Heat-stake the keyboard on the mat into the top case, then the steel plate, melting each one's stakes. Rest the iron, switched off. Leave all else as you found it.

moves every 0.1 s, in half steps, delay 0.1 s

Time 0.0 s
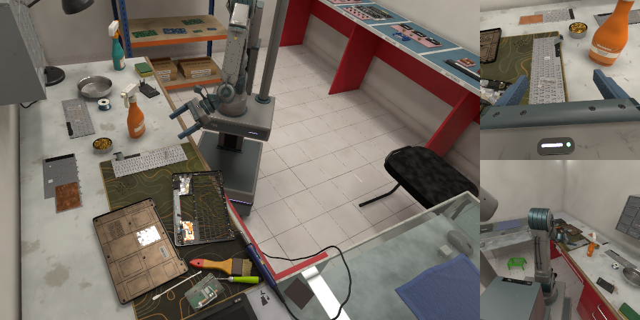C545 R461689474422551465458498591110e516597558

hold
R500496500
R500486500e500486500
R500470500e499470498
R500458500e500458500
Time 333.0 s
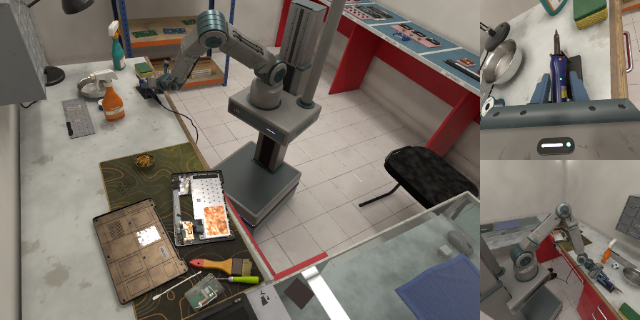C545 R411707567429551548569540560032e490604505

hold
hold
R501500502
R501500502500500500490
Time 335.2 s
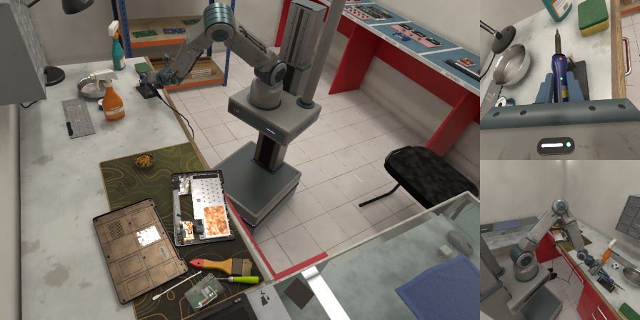C545 R412697564429552547569539561021e500595505

R528476419499478480500e566464480
R535480403501474476500e572466478
R539484395502472473500e575470481
R540486389500472472500e573476480
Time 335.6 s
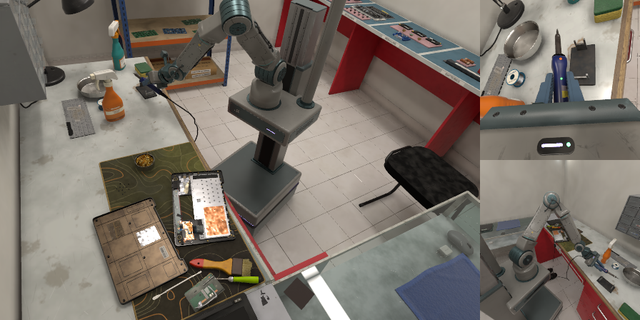C545 R419692545431563535563528573021e515588501

R538486390500472472500e571486474
R539486392500470472500e568494469
R541488391502470473500e563500473
R540486394502472473500e555500479
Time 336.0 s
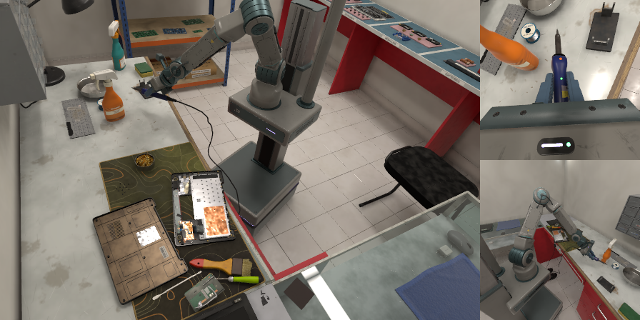C545 R428689521439577521550515585021e530586495

R539484392500472472500e549504479
R541484391500470472500e540504483
R542484392502470473500e529502492
R542484392499470473500e517500496
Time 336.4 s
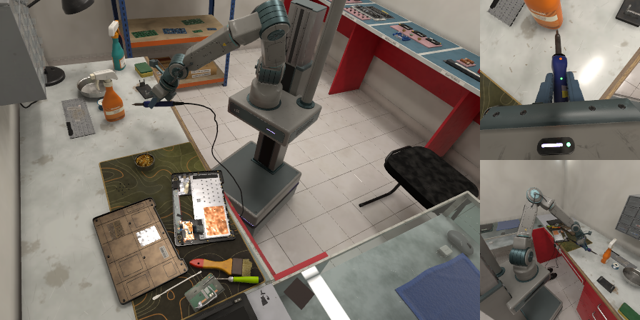C545 R437686497453588511532506595021e539586491

R542484392499470473500e507500499
R542482392500470472500e499502498
R542482392500470472500e491506495
R543482394500470472500e485510491
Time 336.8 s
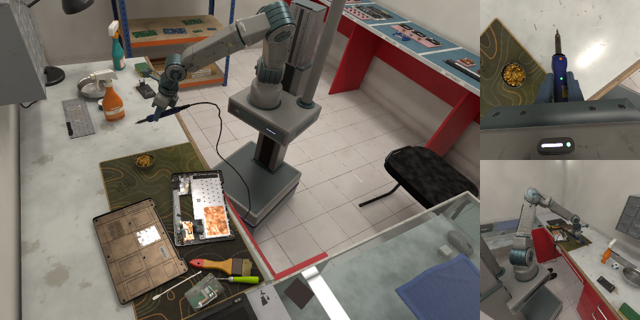C545 R446682474471596503511501599021e540587490

R542484395502472473500e482514487
R537490409500476477500e478518485
R528502426499480480500
R515518458498488488500
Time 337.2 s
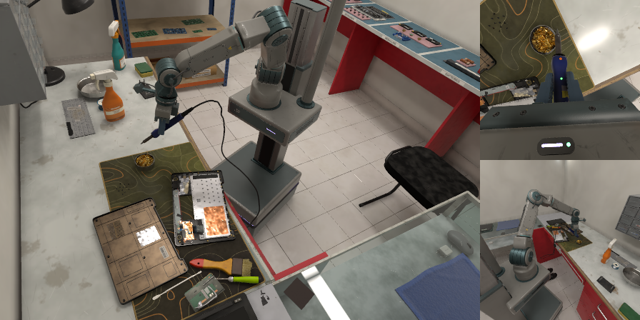C545 R455680453489599500491499600021e536591487

R506530482499494496500
R503528498
R500518500
R498510501
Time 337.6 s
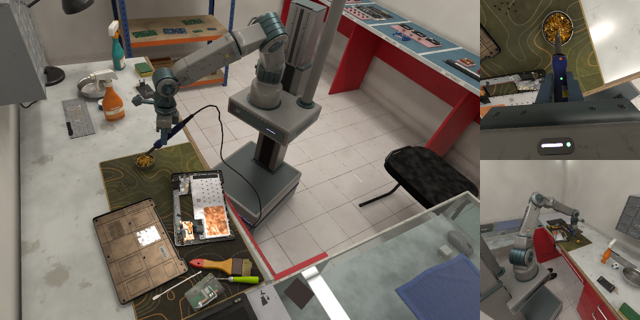C545 R456686449492600499487500599021e535594485

R500506500
R500504500500500497500
hold
hold
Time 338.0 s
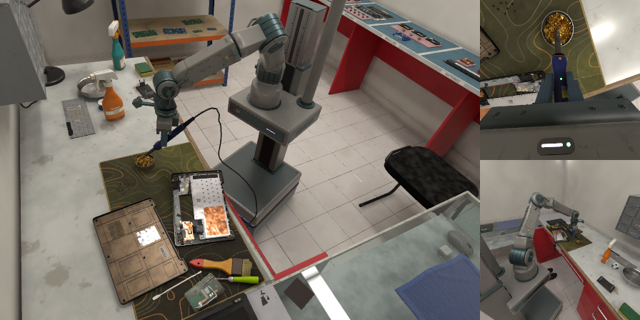C545 R456686449492600499487500599021e535594485

hold
hold
hold
hold
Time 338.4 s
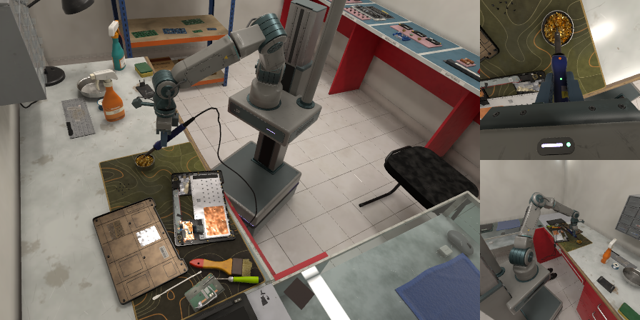C545 R456687449493600499487500599021e535594485

R499500496
R501500494
R500500503
R502500512
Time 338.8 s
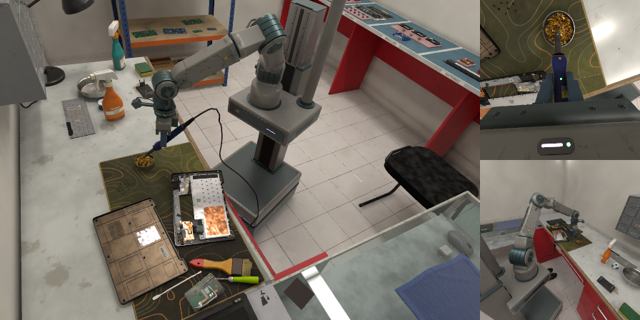C545 R456687448493600499487500599021e535594485

R501500504
R503500490
R499500496
R499500508
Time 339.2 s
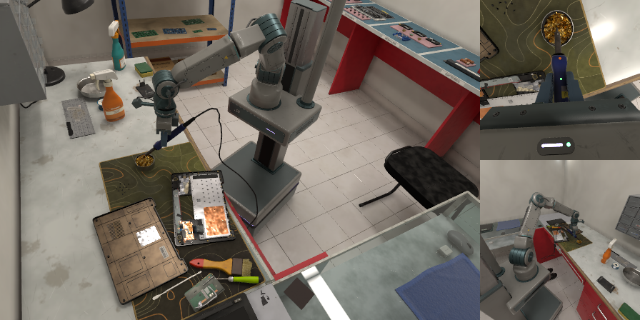C545 R456687448493600499487500599021e535594484

R499500506
R501500492
R502500496
R500500510
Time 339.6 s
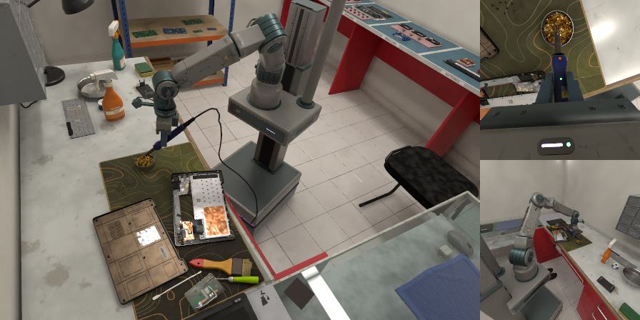C545 R456687448493600499487500599021e535594484

R501500504
R500500490
R500500497
R499500511
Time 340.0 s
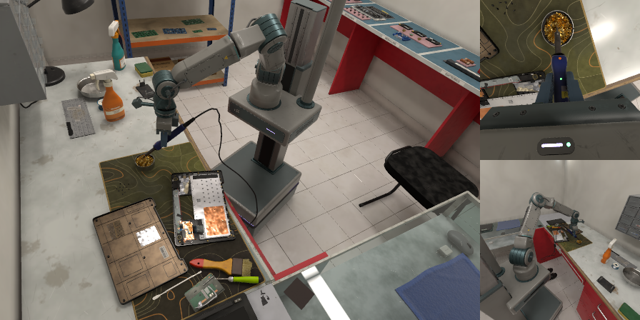C545 R456687448493600499487500599021e535594484

R499500508
R500500497
R501500494
R500500497
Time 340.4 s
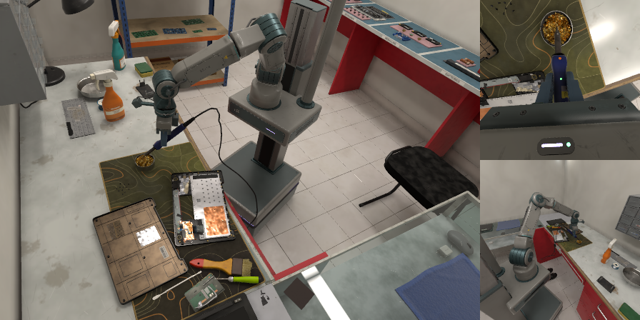C545 R456687449493600499487500599021e535594485

hold
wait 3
R501500502
hold
hold
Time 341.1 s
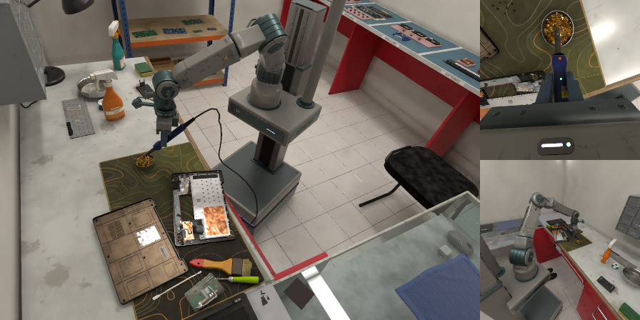C545 R456687449493600499487500599021e535594485

hold
R500494500
R501484502
R504472502
R513466500
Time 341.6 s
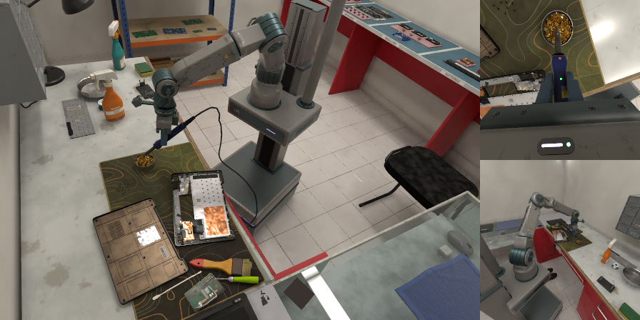C545 R457685449493600499487500599021e535593485

R536472494502498499500
R562486491500494497500
R586498485500492497500
R600508484500490497500
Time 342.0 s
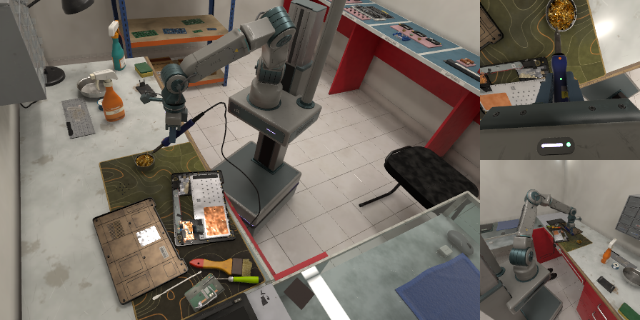C545 R469680447494600499483500599021e544588489

R607512484502490499500
R608512485502490496500
R608512485502490496500
R604512483500492497500
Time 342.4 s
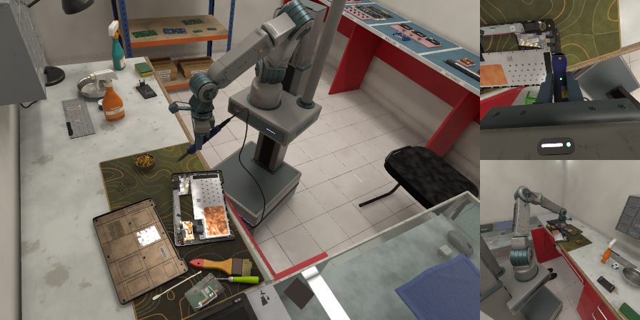C545 R490683444495600499477500597021e554584492

R606510485500492497500
R606510485500490497500
R601512486502490496500
R591514486502492496500
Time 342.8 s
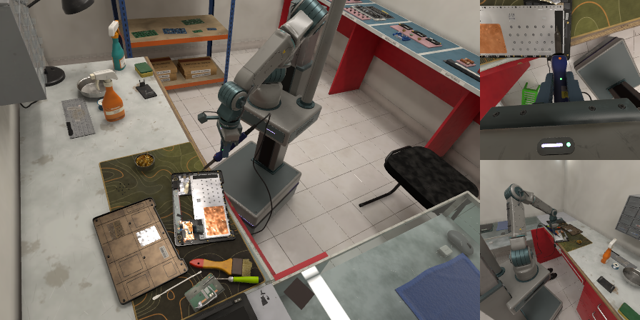C545 R513685440497600499470500595021e565582497

R568514489500494497500
R545514492
R523516497502498499500
R507516499
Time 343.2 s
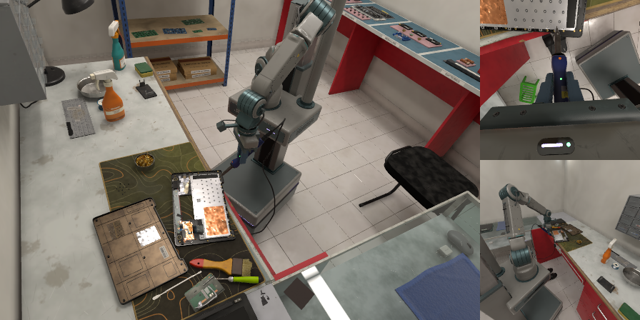C545 R526689438498600499467500594021e572582498

R500512500
R498506501
R498502501
hold
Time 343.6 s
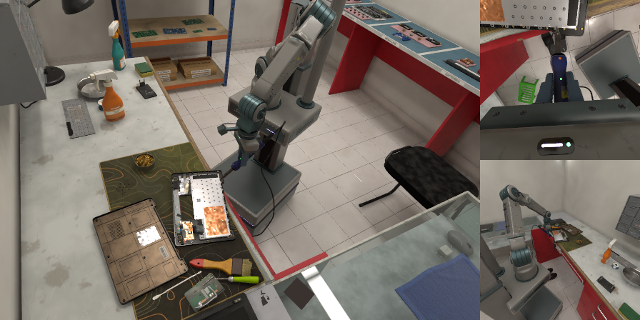C545 R526691438498600500466500594021e572583497

hold
hold
hold
hold
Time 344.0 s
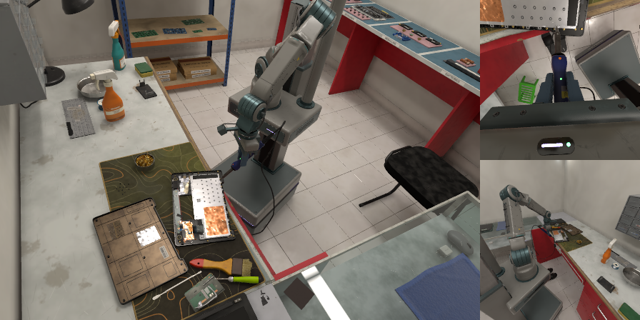C545 R526691438498600500466500594021e572583497

R506502501
R510506500
R507506499
R503504500
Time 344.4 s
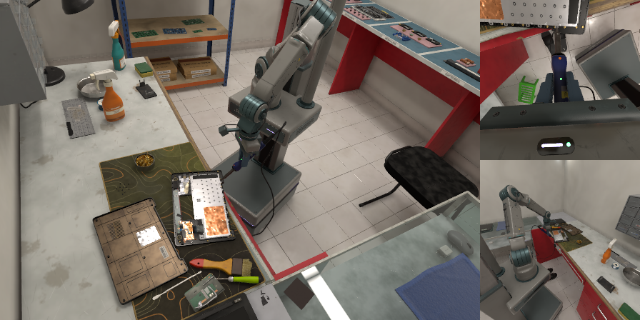C545 R527692438498600500466500594021e572583497

hold
R500502500
hold
hold
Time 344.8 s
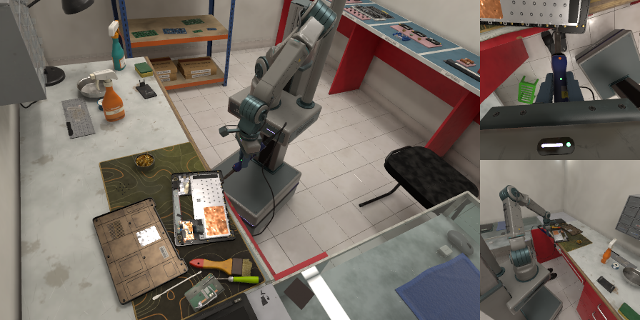C545 R528693438498600499466500594021e573583497

hold
hold
R500502500
hold
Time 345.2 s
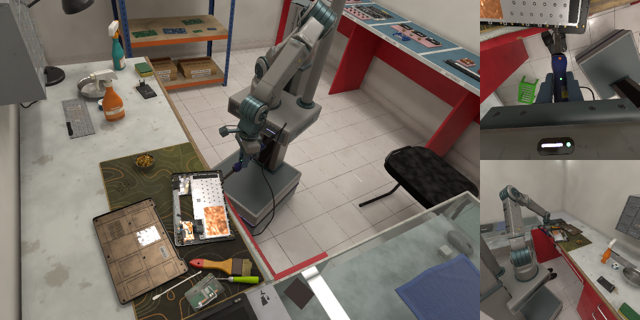C545 R527693438498600499466500594021e573583497

hold
hold
hold
hold
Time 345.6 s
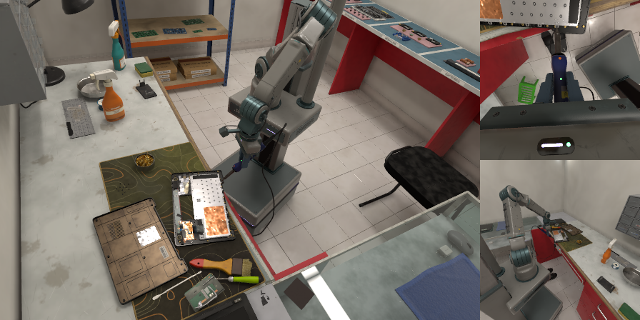C545 R528693438498600499466500594021e573584497

hold
hold
hold
hold
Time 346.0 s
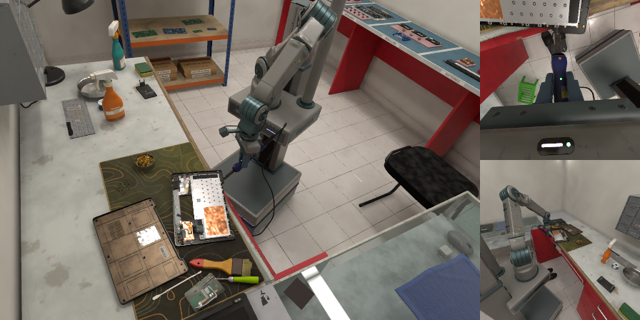C545 R528693438498600499466500594021e573584497

hold
R498496501
R501492494
R507492467
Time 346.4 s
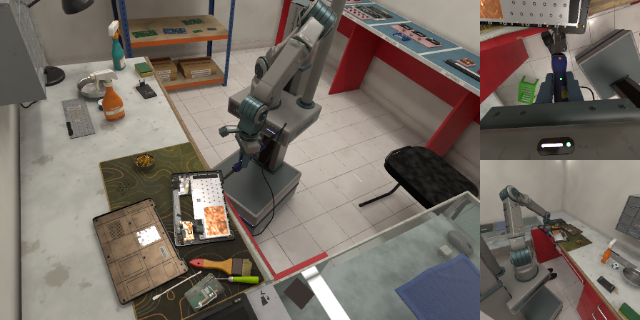C545 R527692438498600499466500594021e573583497

R514496443
R511502456500500500500
R503504485
R500502500
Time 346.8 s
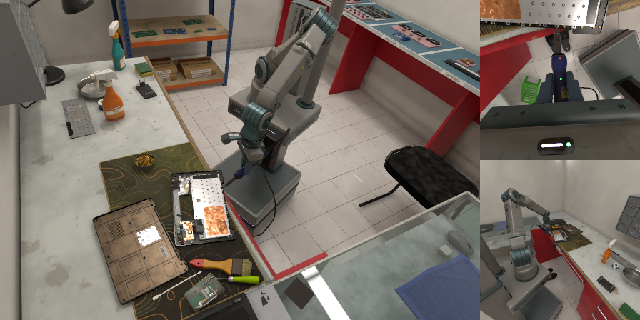C545 R529692429498600500466500594021e574587492

R498502501
hold
hold
hold
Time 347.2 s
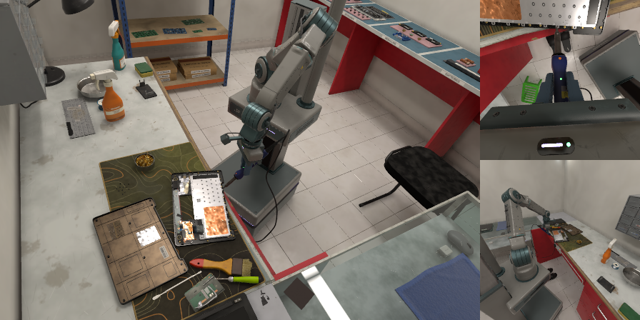C545 R529693429498600499466500594021e574587492

hold
hold
hold
hold
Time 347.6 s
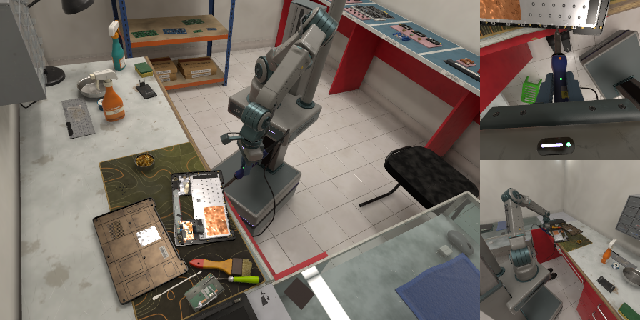C545 R529693430498600499466500594021e574587492

hold
R500496500
R500492500
R501494502
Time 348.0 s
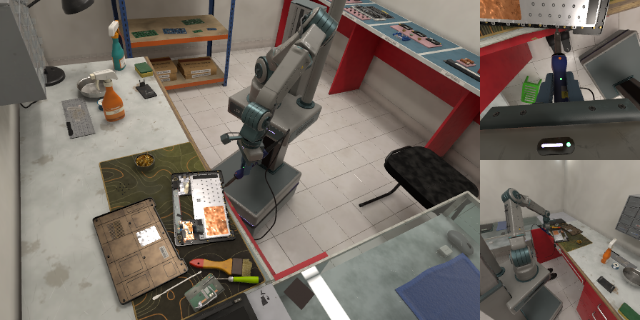C545 R529692429498600499466500594021e574587492

hold
R501502502
hold
R500502500
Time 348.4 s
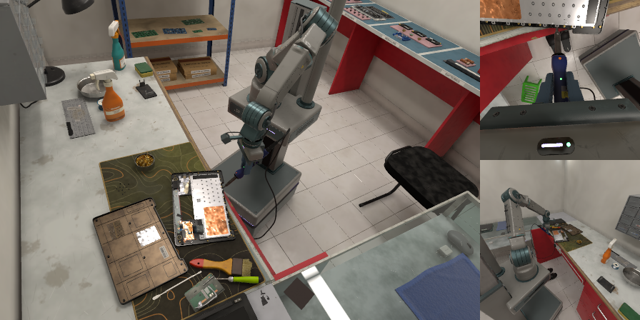C545 R530692430498600499466500594021e574587492

R500504500
hold
hold
R498498501500500500500
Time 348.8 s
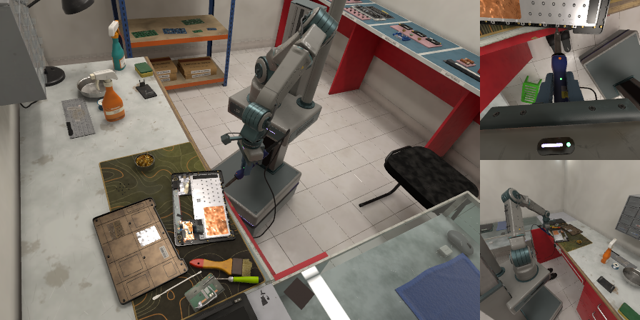C545 R530693430498600499466500594021e574587492

hold
hold
hold
R498496501
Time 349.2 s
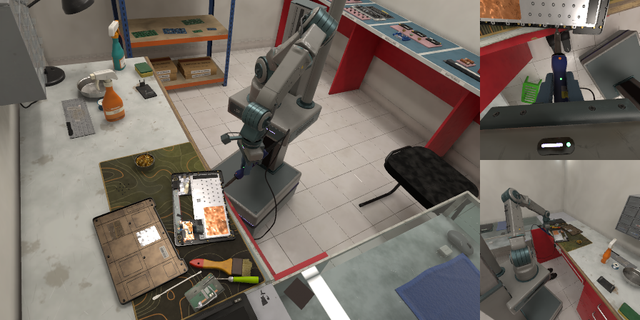C545 R529693430498600499466500594021e574587492

R498492501
hold
R498498501
R500502500
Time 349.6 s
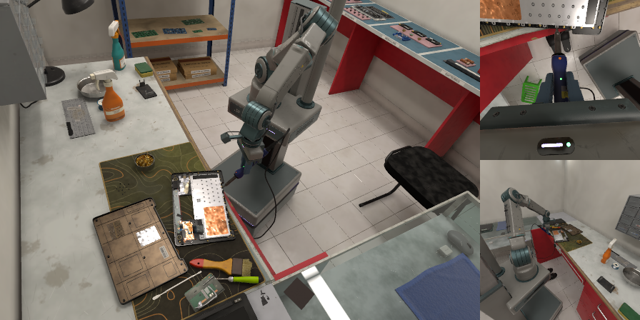C545 R529692430498600499466500594021e574587493

R500502500
R500502500
R501504502
hold
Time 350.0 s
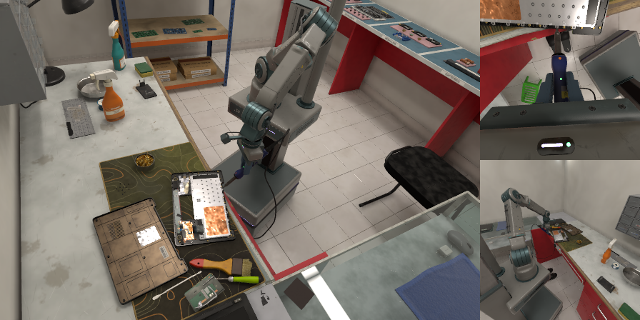C545 R529693430498600499466500594021e574587492

R500500500
hold
hold
R501500502
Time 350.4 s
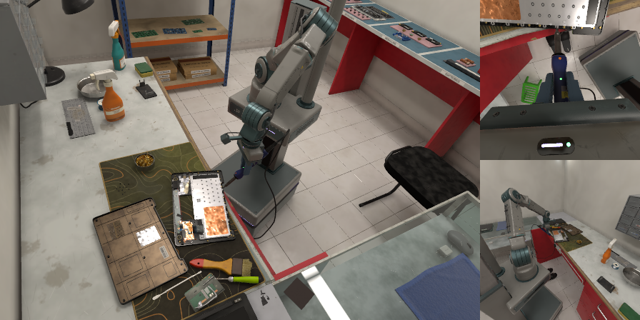C545 R529693430498600499466500594021e574587492

hold
hold
R500500500
hold
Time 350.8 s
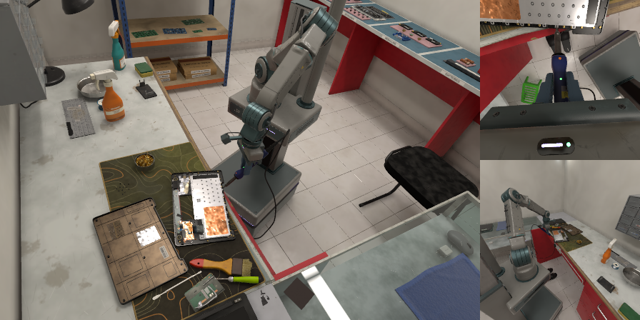C545 R529693430498600499466500594021e574587492

hold
hold
hold
hold
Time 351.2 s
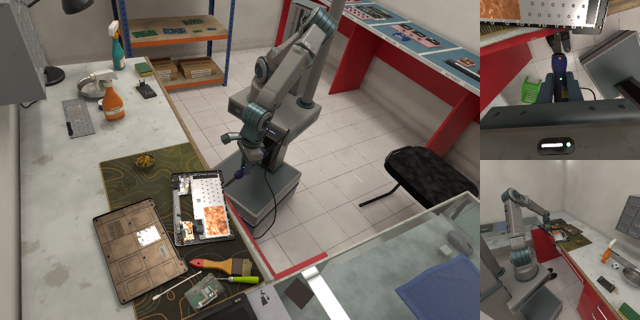C545 R529693430498600499466500594021e574587492

hold
hold
R500500500
hold
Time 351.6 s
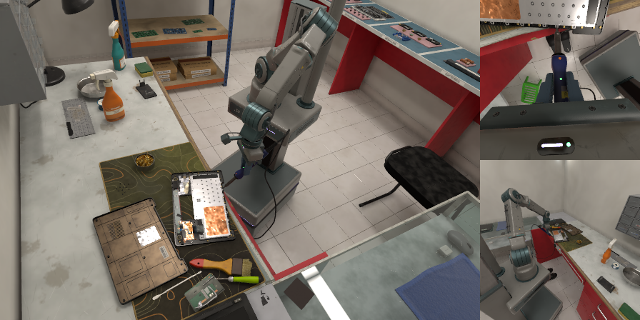C545 R529693430498600499466500594021e574587492

hold
hold
hold
hold
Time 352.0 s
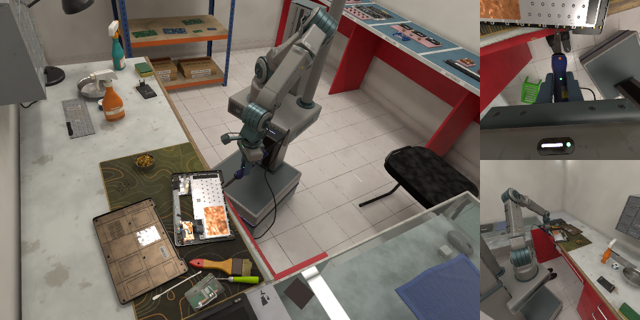C545 R529693430498600499466500594021e574587492

R498494501
R500490497
R505492478
R510498458
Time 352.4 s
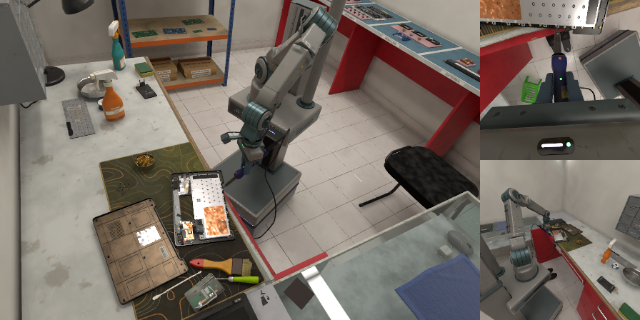C545 R530692428498600499466500594021e574588492

R508502468
R503504488
R500502500
R498502501
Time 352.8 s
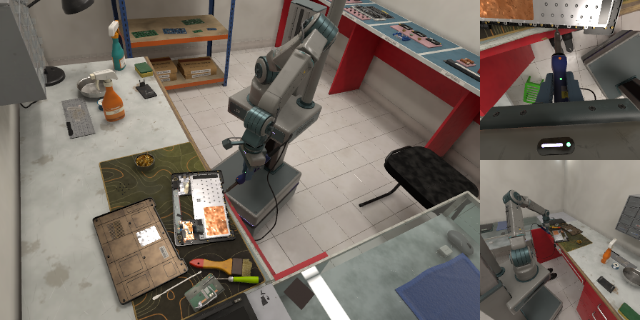C545 R531693424498600499466500594021e574590489

hold
R498500501
hold
R500500500
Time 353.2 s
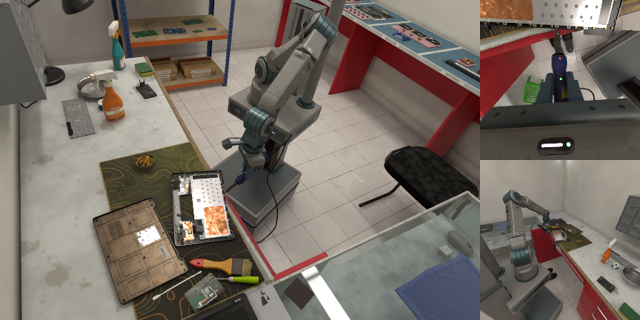C545 R531693424498600499466500594021e574590489

hold
hold
hold
hold
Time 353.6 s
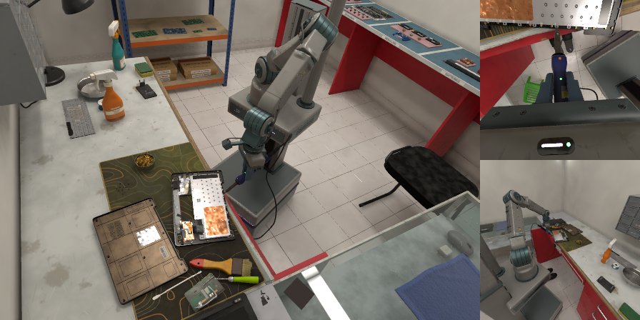C545 R531693424498600499466500594021e574590489

hold
hold
hold
hold
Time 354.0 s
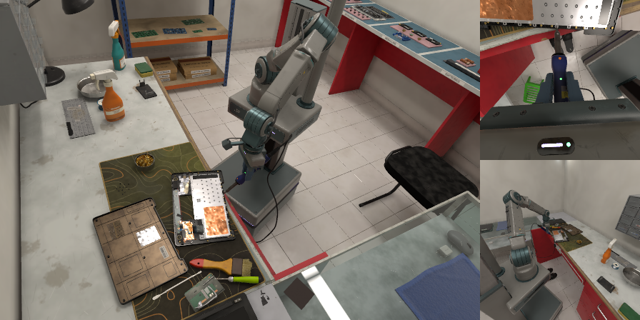C545 R531693424498600499466500594021e574590489

hold
R503500500
hold
R500500500
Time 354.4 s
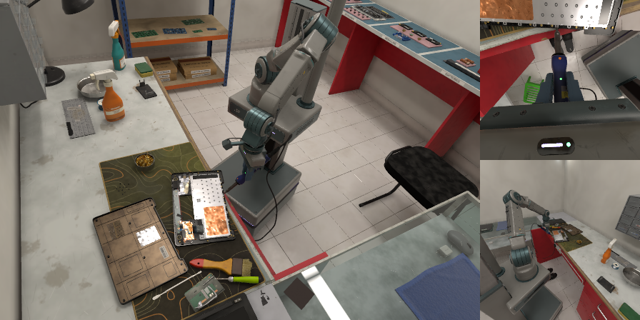C545 R531693424498600499466500594021e574590489

hold
hold
hold
hold
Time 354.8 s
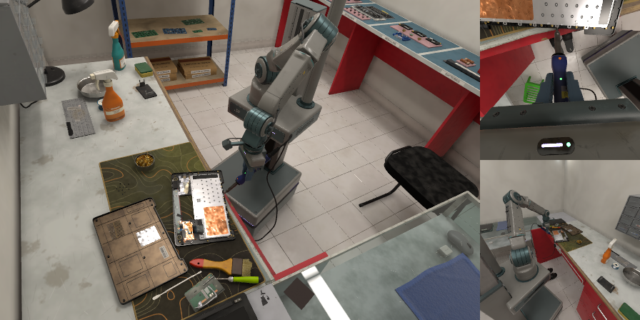C545 R531693424498600499466500594021e574591489

hold
hold
hold
hold
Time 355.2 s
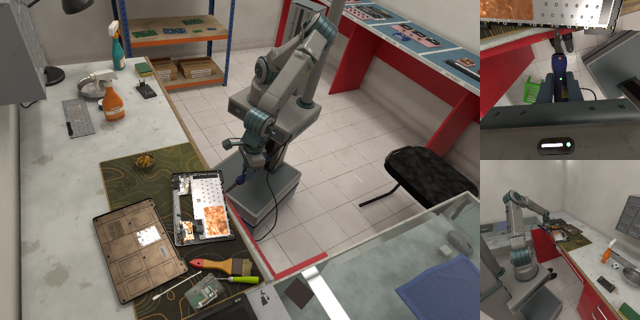C545 R531693424498600499466500594021e574591489

hold
hold
hold
R498496501
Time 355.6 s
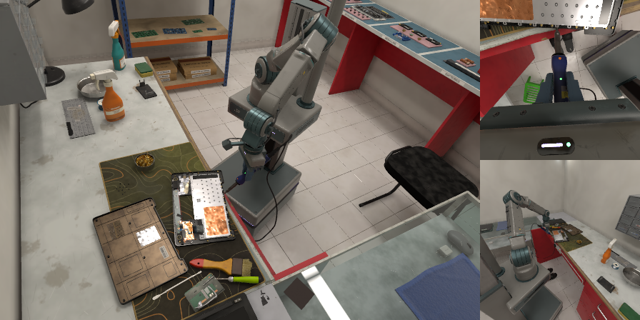C545 R531693424498600499466500594021e574591489

R500490497
R507490479
R512494460
R511500450
